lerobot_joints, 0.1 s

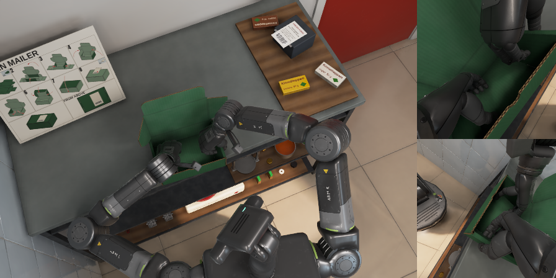R joints 140 3 -130 83 -25 52 127, 482 41 911, 7 -28 -96, -14 95 -28, 16, tips 16 27 124, 16 57 123, 4 60 123, -12 57 120, -27 56 109. L joints 80 54 -58 124 60 -88 51, 482 188 878, -3 0 -100, -98 21 3, 61, tips 15 -9 125, 21 -85 125, 4 -85 125, -12 -85 122, -27 -87 110. Torso joints 168. Base. Camera -51 112 2191, 41 -3 -91, -17 -98 -4
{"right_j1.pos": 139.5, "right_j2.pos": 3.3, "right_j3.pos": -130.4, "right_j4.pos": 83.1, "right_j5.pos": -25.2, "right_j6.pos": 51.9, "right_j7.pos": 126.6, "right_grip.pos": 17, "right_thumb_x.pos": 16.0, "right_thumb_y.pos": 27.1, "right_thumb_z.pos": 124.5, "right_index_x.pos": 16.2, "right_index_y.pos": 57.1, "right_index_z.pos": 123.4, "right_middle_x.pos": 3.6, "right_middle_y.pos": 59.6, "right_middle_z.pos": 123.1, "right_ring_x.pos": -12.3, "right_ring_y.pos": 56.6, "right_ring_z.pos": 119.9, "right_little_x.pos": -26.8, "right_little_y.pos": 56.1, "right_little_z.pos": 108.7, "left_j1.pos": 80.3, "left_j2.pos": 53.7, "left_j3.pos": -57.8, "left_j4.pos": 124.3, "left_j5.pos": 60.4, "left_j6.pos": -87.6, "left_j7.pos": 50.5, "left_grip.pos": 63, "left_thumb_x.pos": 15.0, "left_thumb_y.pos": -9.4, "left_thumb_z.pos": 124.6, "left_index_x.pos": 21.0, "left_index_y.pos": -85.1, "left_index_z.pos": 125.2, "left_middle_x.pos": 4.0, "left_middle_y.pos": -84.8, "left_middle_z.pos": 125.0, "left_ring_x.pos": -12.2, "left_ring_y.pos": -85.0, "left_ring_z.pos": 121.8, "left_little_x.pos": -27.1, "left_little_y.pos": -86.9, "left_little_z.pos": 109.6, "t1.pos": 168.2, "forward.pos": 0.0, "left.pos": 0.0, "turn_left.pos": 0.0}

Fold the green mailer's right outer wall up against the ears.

{"right_j1.pos": 139.2, "right_j2.pos": 1.4, "right_j3.pos": -132.3, "right_j4.pos": 82.8, "right_j5.pos": -26.2, "right_j6.pos": 52.7, "right_j7.pos": 127.8, "right_grip.pos": 1, "right_thumb_x.pos": 21.2, "right_thumb_y.pos": 70.8, "right_thumb_z.pos": 104.5, "right_index_x.pos": 20.0, "right_index_y.pos": 36.8, "right_index_z.pos": 115.3, "right_middle_x.pos": 4.8, "right_middle_y.pos": 49.1, "right_middle_z.pos": 120.1, "right_ring_x.pos": -12.2, "right_ring_y.pos": 56.7, "right_ring_z.pos": 119.6, "right_little_x.pos": -26.7, "right_little_y.pos": 56.1, "right_little_z.pos": 108.7, "left_j1.pos": 80.2, "left_j2.pos": 53.4, "left_j3.pos": -58.1, "left_j4.pos": 123.6, "left_j5.pos": 61.4, "left_j6.pos": -88.2, "left_j7.pos": 50.2, "left_grip.pos": 61, "left_thumb_x.pos": 14.9, "left_thumb_y.pos": -9.3, "left_thumb_z.pos": 124.5, "left_index_x.pos": 21.1, "left_index_y.pos": -82.0, "left_index_z.pos": 125.3, "left_middle_x.pos": 4.0, "left_middle_y.pos": -82.9, "left_middle_z.pos": 126.1, "left_ring_x.pos": -12.2, "left_ring_y.pos": -84.8, "left_ring_z.pos": 121.7, "left_little_x.pos": -27.1, "left_little_y.pos": -86.8, "left_little_z.pos": 109.6, "t1.pos": 166.7, "forward.pos": 0.0, "left.pos": 0.0, "turn_left.pos": 0.0}
